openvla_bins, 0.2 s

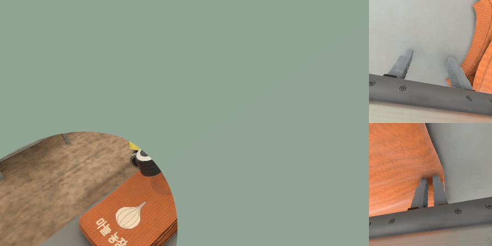R 65 141 1095, -19 65 73, -66 47 -59, 11. L 300 -60 1329, 19 74 65, -63 60 -49, 64. Base. Camera 750, -8 -83 -56

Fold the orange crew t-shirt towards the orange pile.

128 128 128 128 128 128 26 128 128 128 128 128 128 149 128 128 128
